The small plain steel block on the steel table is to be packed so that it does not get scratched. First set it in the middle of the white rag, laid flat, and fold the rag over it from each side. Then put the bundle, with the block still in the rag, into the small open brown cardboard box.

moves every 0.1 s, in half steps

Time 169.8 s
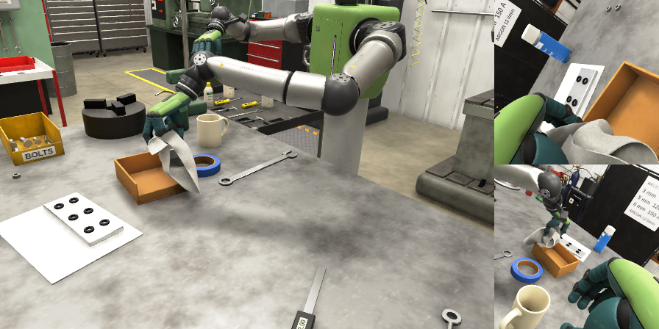C526 R471566583504593463454469417025t515527624i521566625m504567626r487567621l472570610e500551702 L445593474502597474592508539038t514487625i525434626m506433626r490457556l478458551e549558465

L412506539500470500500e402494583
L435504529500476500500
L475500513
L498498500
hold
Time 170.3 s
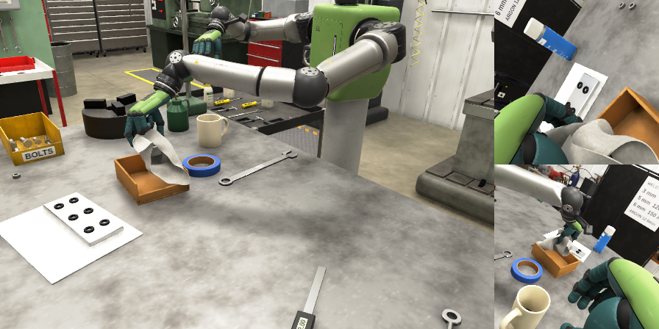C526 R471566583504593463454469417025t515527624i521566625m504567626r487567621l472570610e500551702 L434594479506597475586508551038t515487625i525434626m505433626r490457556l478458551e534557478

hold
hold
hold
hold
L496512508500510500500
L493528516500518500500
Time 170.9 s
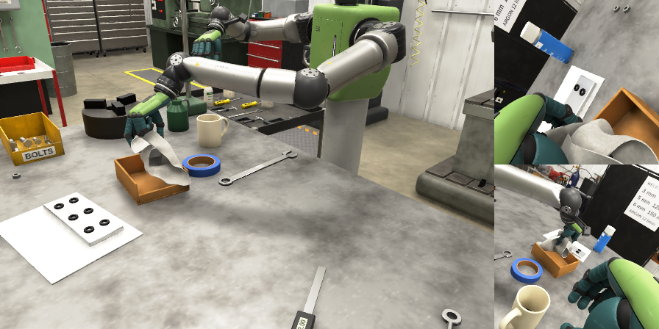C526 R471566583504593463454469417025t515527624i521566625m504567626r487567621l472570610e500551702 L434597480504597474588508546038t515487625i525434626m505434626r490457556l478458551e535558478

L493536518500520500500
L493534516500518500500
L497536510500512500500
L498538506
L500540502
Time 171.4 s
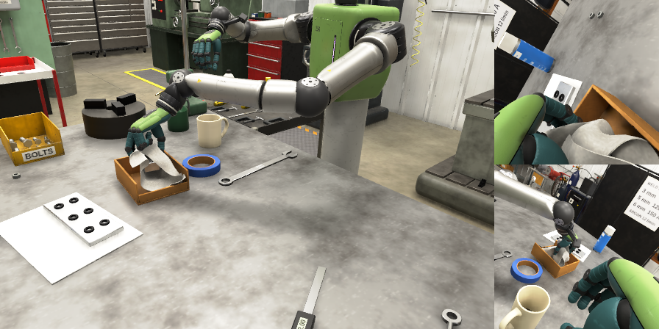C526 R471566583504593463454469417025t515527624i521566625m504567626r487567621l472570610e500551702 L432608483501596474593508536038t515487625i525434626m505434626r490457556l478458551e536563478

L500538500
L500534500
L500528502
L500522502e500504502
L500520500e500502500
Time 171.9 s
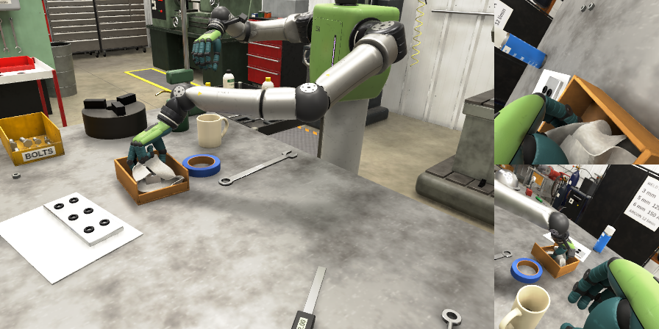C526 R471566583504593463454469417025t515527624i521566625m504567626r487567621l472570610e500551702 L432616483501596474593508536038t515488625i525434626m505434626r490457556l478458551e536567480

L500510498i497517494
hold
hold
L502504500m500517493
Lt502467493i497513496m500513495r500500501l501501501
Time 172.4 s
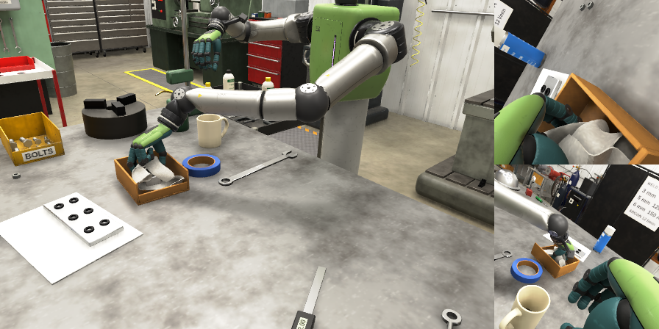C526 R471566583504593463454469417025t515527624i521566625m504567626r487567621l472570610e500551702 L432617483501596474593509536038t515487625i525434626m506434626r490457556l478458551e536567480

Lt501482498i499500499m501500498r500500503l501502503
L500502500t500497499i499488499m500488499r500502508l501503506
Lt500501499i500486499m500486499r500502505l500501505
Li499488499m500488499r500501503l500500503
Lt499502500m500494500r500500502l500500502
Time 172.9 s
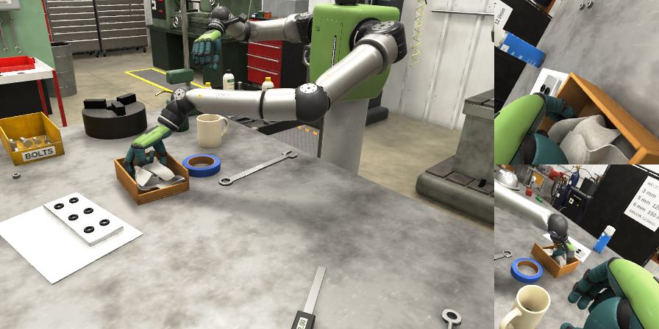C526 R471566583504593463454469417025t515527624i521566625m504567626r487567621l472570610e500551702 L432617483501596474593508536054t515487624i524418625m506418625r490459563l478461557e536567480

Lt500501500i500499500m500499500
Lr500500502l500500502
Lr500500502
Lm500501500l501500501
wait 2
L500480500
L500458500
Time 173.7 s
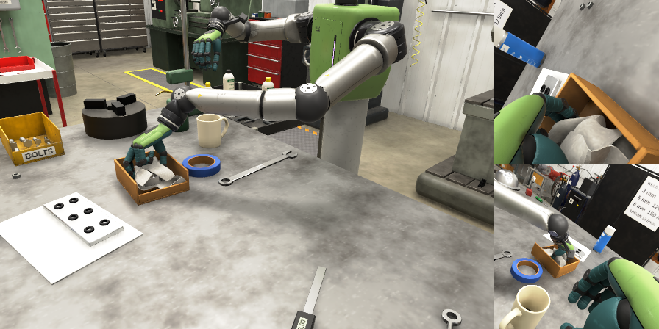C526 R471566583504593463454469417025t515527624i521566625m504567626r487567621l472570610e500551702 L432616483501596474593508536055t515488624i524418625m506418625r490459566l479461559e536567480

L500448500
L500446498
L500440498
L504432496
L511434489500496502500e507468482
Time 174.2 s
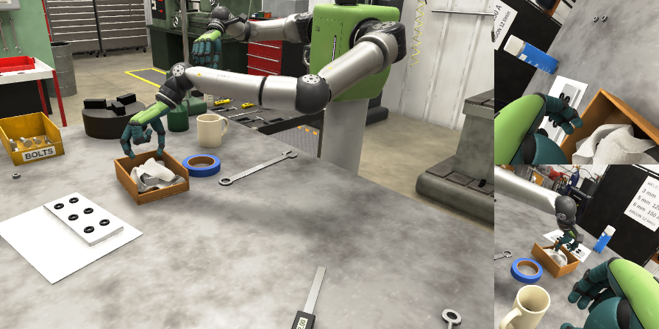C526 R471566583504593463454469417025t515527624i521566625m504567626r487567621l472570610e500551702 L433600483501597474593509536055t515488624i524418625m506418625r490459566l479461559e536560477

L521440477498492506500
L536450460498488508500
L547458449499482512500
L553464443497480512500
L549468445497482512500
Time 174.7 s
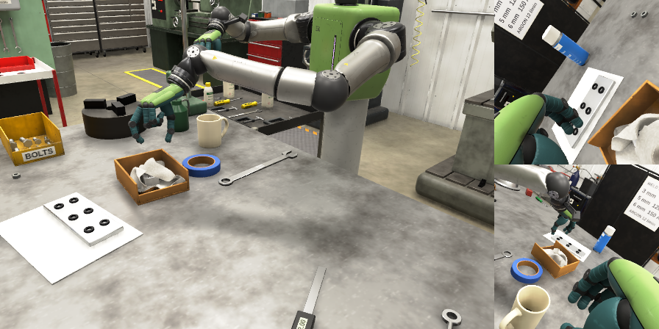C526 R471566583504593463454469417025t515527624i521566625m504567626r487567621l472570610e500551702 L443586472496596472586518548055t515488624i524418625m506418625r490459566l479461559e545556468

L530478466
hold
L500500500
hold
L500502500500502500500t500497500i500503500m500502500
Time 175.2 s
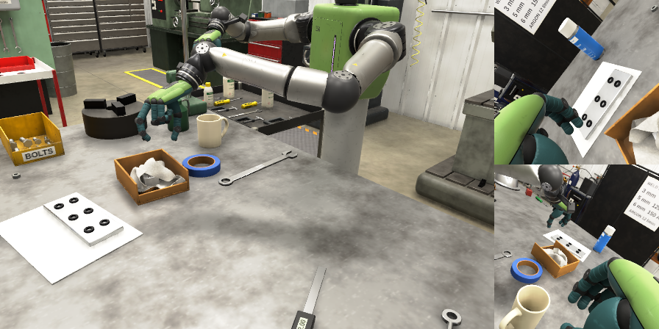C526 R471566583504593463454469417025t515527624i521566625m504567626r487567621l472570610e500551702 L447584467494595471584521551055t515488624i524418625m506418625r490459566l479461559e549556464

L502508502502514500500t500491500i500509500m500508500
L506514502502526498500t500488500i500512500m500512500
L510514501502532498500t500489500i500512500m500512500e535498478
L508514504502534498500t500497500i500501500m500501500
L508514502504536498500t501483496i499507498m500507497r500500498l500500498
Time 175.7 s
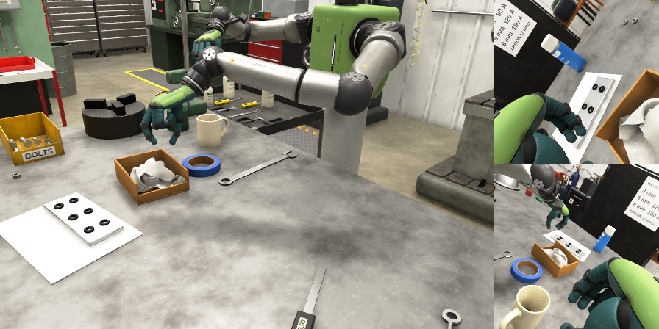C526 R471566583504593463454469417025t515527624i521566625m504567626r487567621l472570610e500551702 L448587468489596474593519531029t515476624i524431625m506431625r490459566l479461559e556556460

L508518502504536498500t500499500i500502500m500503500r500501500l500500501
L508516502504536500500i500500501m500500501r500500501l500500501
L508516502504534498500t501489497i499505499m500506499r500500499l500500499
L508516502504534498500t500501501i500501501m500500501r500500501l500500499
L508516502502534498500t500492498i500505499m500505499r500500499
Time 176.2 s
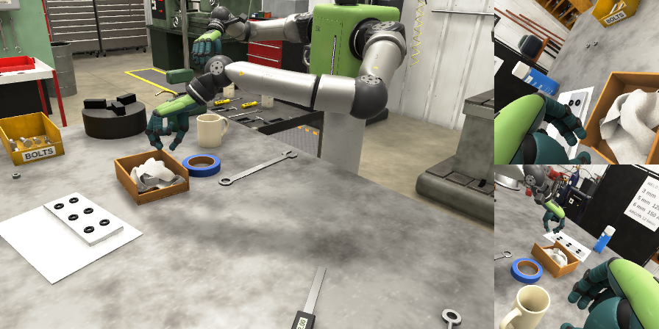C526 R471566583504593463454469417025t515527624i521566625m504567626r487567621l472570610e500551702 L450591469484597481599516499014t516465622i523436625m506437624r490460565l479461559e563557457

L508516502502534498500t499508502i501498501m500497501r500500501l500500501
L508516502504534498500
L508516502504534498500
L508516502502536498500
L506516502502536500500e500502500
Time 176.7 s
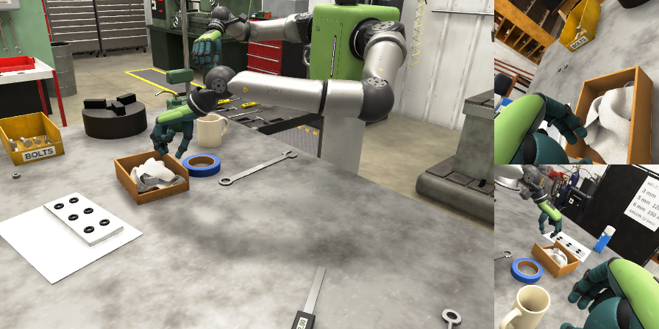C526 R471566583504593463454469417025t515527624i521566625m504567626r487567621l472570610e500551702 L452596470482598489593514467023t515473624i524434625m506434625r490460566l479461559e566558456

L506516502504534498500
L506516500504534498500
L506516502502536498500
L506516504502536498500
L506514502502534498500
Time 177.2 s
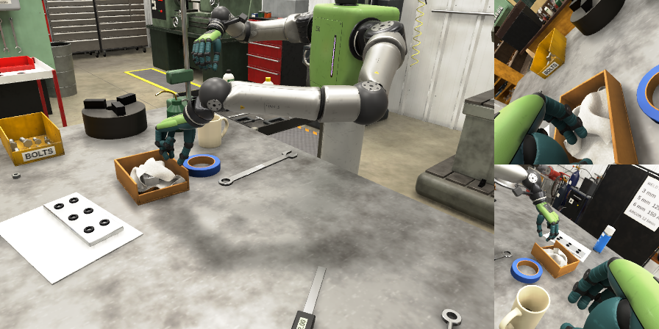C526 R471566583504593463454469417025t515527624i521566625m504567626r487567621l472570610e500551702 L454600471481598498578514439024t515473624i524434625m506434625r490460566l479461559e563561458

L506516502502534498500
L506516502502532498500
L504510502502520498500
hold
L500500500500502500500
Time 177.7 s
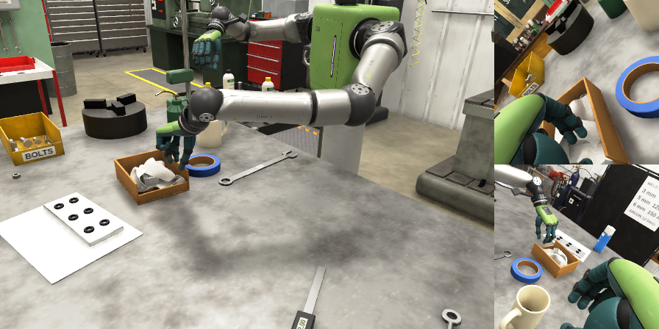C526 R471566583504593463454469417025t515527624i521566625m504567626r487567621l472570610e500551702 L455603471483598504563514424024t515473624i524434625m506434625r490460566l479461559e558563461

hold
hold
L500518498493498486500t500497500i500503500m500502500
L498536498484498471500t500495499i499503499m500502499
L494542500482500469500t502481494i498510497m500509497r500500498l500500498
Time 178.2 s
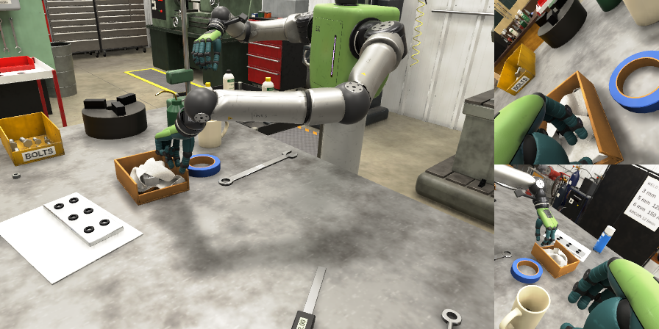C526 R471566583504593463454469417025t515527624i521566625m504567626r487567621l472570610e500551702 L455607471493600499564503423019t515470624i524437625m506435625r490460566l479461559e554561463

L496538500485500473500t500498500i500501500m500501500r499500500l501500500
L500534498491500482500t501489497i500506499m500505499r500500499l500500499
L500528500t499508503i501496502m500498502r500500501l500500501
L502516500
L500504500
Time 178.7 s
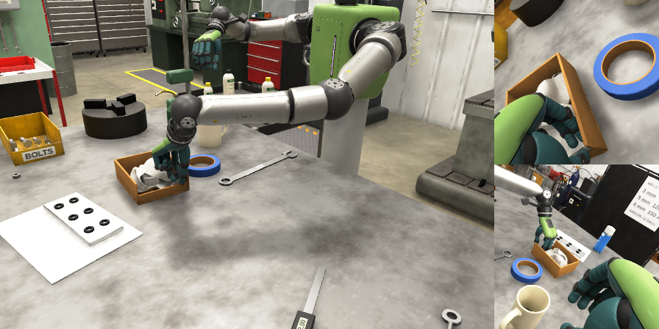C526 R471566583504593463454469417025t515527624i521566625m504567626r487567621l472570610e500551702 L456615471507599492564490424012t515466624i524439625m506438625r490460566l478461559e547561468

Lm500499500
hold
Lt500497500i500504500m500503500
Lt500495500i500506499m500505500
Lt500495500i500507499
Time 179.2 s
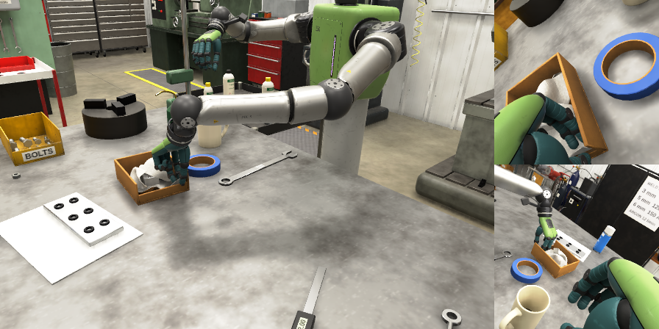C526 R471566583504593463454469417025t515527624i521566625m504567626r487567621l472570610e500551702 L455615471506599492564490424008t515465624i524442625m506441625r490460566l478461559e547561468

Lt500495500i500506500m500505500
Lt500499500m500505500
Lt500501500i500505500m500505500
Lt500499500i500503500
Lt501491497i499504498m500502498r500500499
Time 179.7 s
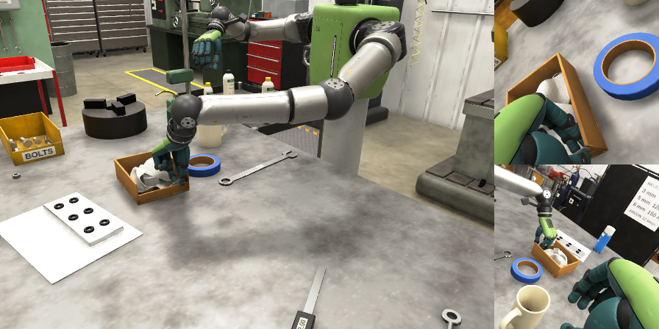C526 R471566583504593463454469417025t515527624i521566625m504567626r487567621l472570610e500551702 L455615471506599492564490424001t515464625i524448626m506447626r490460566l478461559e547561468

Lt501490497m500502498l501500499
Lt501490497i499503498m500503498r500500498l501500498
Lt501491498i499504499
Lt501490497i499505499m499505498r500499498
L498492502t501489497l500499499
L494484502t501488496i498506498m499506498r500499498e496486498
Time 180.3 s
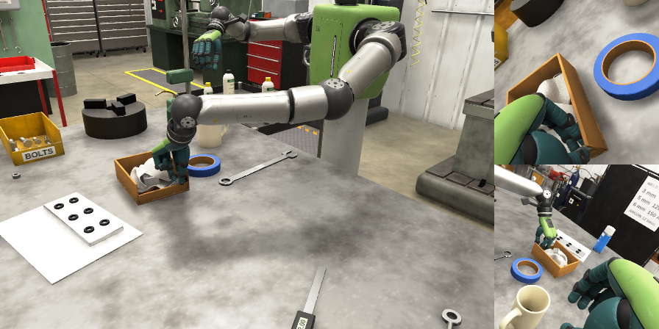C526 R471566583504593463454469417025t515527624i521566625m504567626r487567621l472570610e500551702 L455614471506599492564490424000t515461624i524448626m506446625r490459563l479461557e547561468

L488480505t501487495i498506497m500506497l500500499
L484480505t501486495i498507497m500507497l500500499
L480482505t502485494i499507497m500508496
L480482505t502484494i498508497m499508496l500500499
L488488505t502483494r500500499
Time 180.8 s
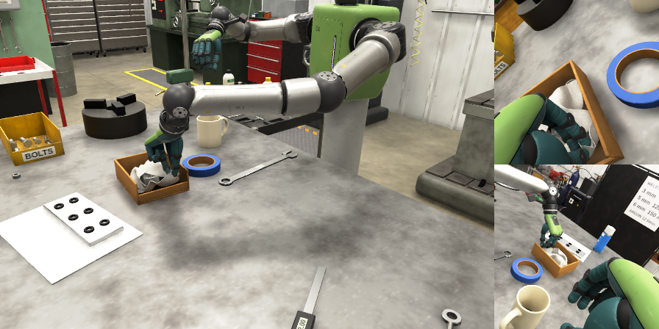C526 R471566583504593463454469417025t515527624i521566625m504567626r487567621l472570610e500551702 L451609472506599492564490424000t515460624i524449625m507447625r490459562l479460556e542557470

Lt502482493i498509497m499509496
Lt502481492i498509496m499510495
Lt502480492i498510496
L498500500498498500500t502478491m499511495r499500499l500500499
L486492499496496502500t503477490i497510495m499512494
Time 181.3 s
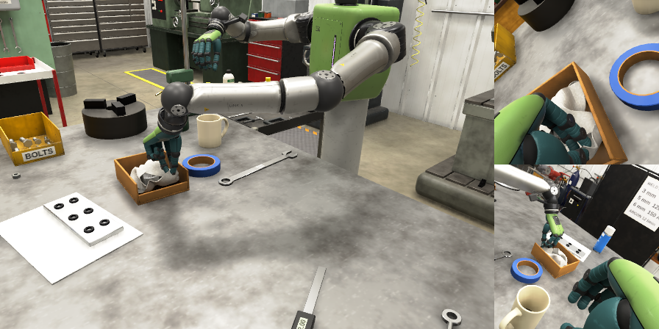C526 R471566583504593463454469417025t515527624i521566625m504567626r487567621l472570610e500551702 L451609472506599491564489424000t515460624i524450625m506447625r490459561l478460555e542557471

L474484497492494502500t503476490i496511495
L466484500490492505500t503475489i496511495m499513493l501499499
L466486502490492505500i496512495r500499499
L466490504490490501500t503474487i497513494
L464494508488490499500t504473487i497514493m501514492
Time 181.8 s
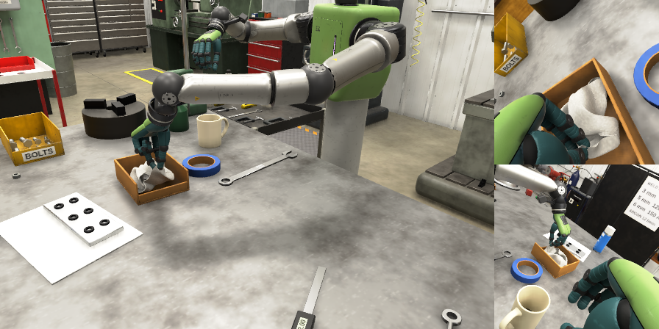C526 R471566583504593463454469417025t515527624i521566625m504567626r487567621l472570610e500551702 L442605472505599484570485430000t514459624i522449625m504447625r490458559l479459554e536554476

L463500512484492497500t504472486i497514493
L465502514484492495500t504472486i498515493r500500499
L467508516486492495500t505471485m500515491l500500499
L471510516488492497500t505470485i501516493
L475514515488492497500t504470484
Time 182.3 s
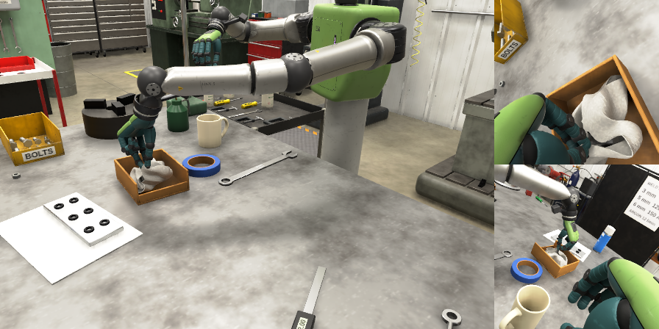C526 R471566583504593463454469417025t515527624i521566625m504567626r487567621l472570610e500551702 L433606475511595472574474438000t517457623i524450625m507447625r490458559l478459553e525550488

L479516515490494497500t503469483i495516492m497516490r500499499
L481516515492496496500t503468482m497517490
L483514513492496496500t503467481i494517491m497518489e458486586
L491512511494496496500t503466481i494518491l500500499e461484592
L496506508496498498500t504466480r500500499e479490555
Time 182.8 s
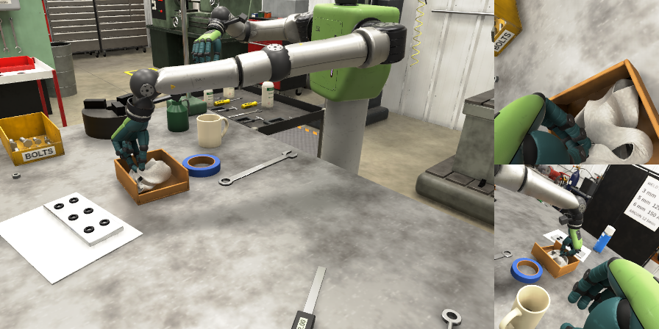C526 R471566584504593463454469417025t515527624i521566625m504567626r487567621l472570610e500551702 L429610479516593466576467444000t516457623i524450625m505447625r490458558l478459552e515547508

Lt504465479i494519490m499519488e495498516
Lt504464478m499520488
Lt504463477i494520489m499520487l500499500
Lr500499499
Lt505462476i494521489m498521487l500499499
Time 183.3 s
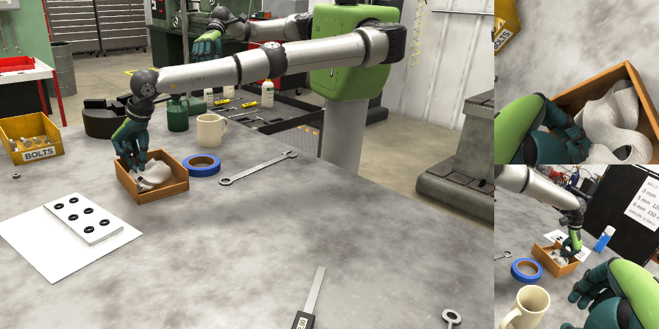C526 R471566583504593463454469417025t515527624i521566625m504567626r487567621l472570610e500551702 L429610479516592465576466445000t516457623i523450625m506447625r490457557l478458552e515547510

L496502502504502504500t505461475i494522488m498521486e519514449
L498502506510506507500e541526404
L506504506515506511500
L507502514517508513500
L507504516519510515500
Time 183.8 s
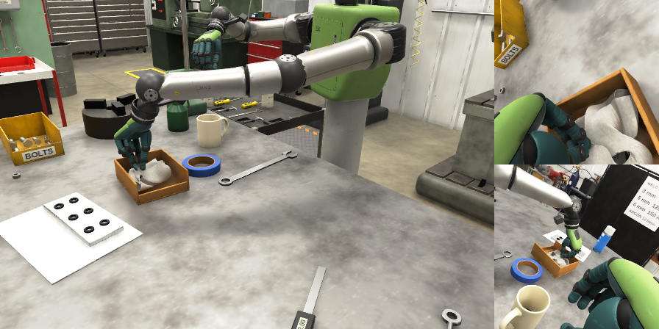C526 R471566584504593463454469417025t515527624i521566625m504567626r487567621l472570610e500551702 L429611482505597474575479437000t516457623i523450625m507448625r490457556l478458551e523552492

L507504510517508513500
L502504504
hold
Li494520489
Lt505461476
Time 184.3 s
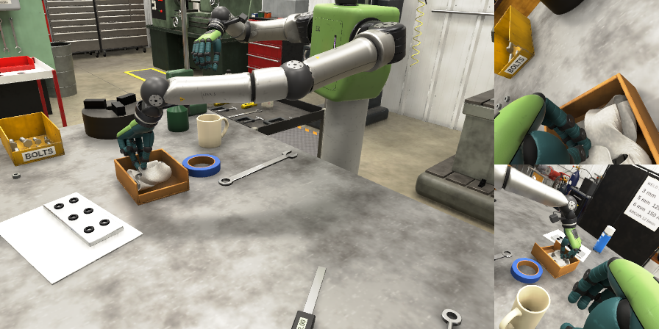C526 R471566583504593463454469417025t515527624i521566625m504567626r487567621l472570610e500551702 L429611483500598480574486434000t516457623i523451625m507448625r490457556l478458551e527555487

L500502500t504465480i495517491m498517489l501501501
L500500500t501483492i498504497m499506495r500501502
L500496500t499504499i500492500m500495499r500501505l501503505
L498494500t499511501i501487501m500491500r500502508l500502505
L498494502t498512501i501491500m500492500l500501504
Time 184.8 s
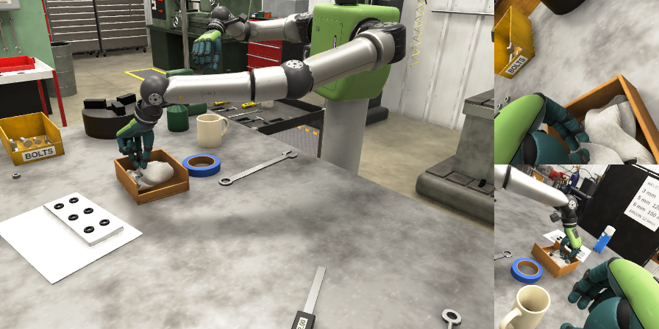C526 R471566583504593463454469417025t515527624i521566625m504567626r487567621l472570610e500551702 L429610483501598480574486435008t515464624i524440625m506441625r490459563l478461556e527555487

L498494502t499508501m500495501r500501504
Lt500502501i500499500m500499501l501500502
L500498500i500501500r500500501
Lt500499500m500501500r500500501l500500502
hold
Ll500500501
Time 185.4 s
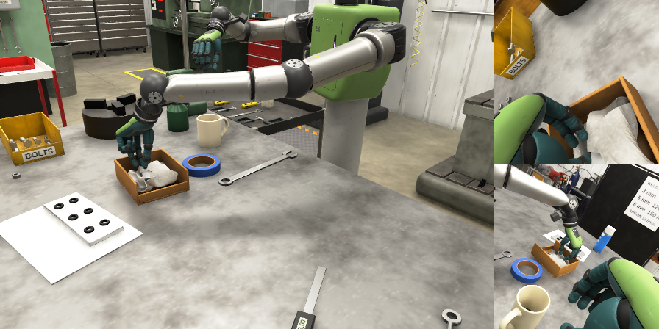C526 R471566583504593463454469417025t515527624i521566625m504567626r487567621l472570610e500551702 L429609483501598480574486435014t515468624i524439625m506439625r490459566l478461559e527554487

L500494500t500504500i500496500m500496500
L500482500t500510500i500490500m500490500
L500470500t500514500i500485500m500485500
L500466500t500514500i500486500m500486500
L502466498502498500500m500492500
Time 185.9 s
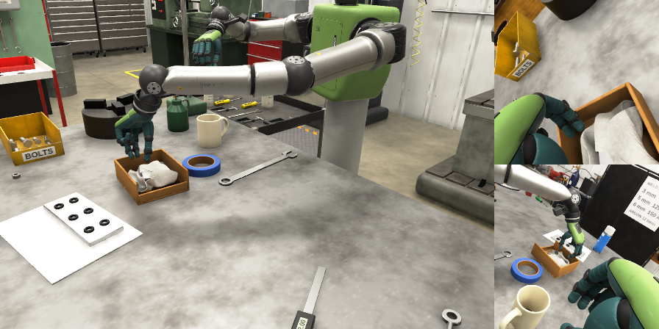C526 R471566583504593463454469417025t515527624i521566625m504567626r487567621l472570610e500551702 L429603483501598480574486435046t515483624i524422625m506422625r490459566l479461559e527552486

L506462496502496504500
L514458493502492508500
L523454487505486512500
L531454482505480514500e562492431
L541460478503476516500
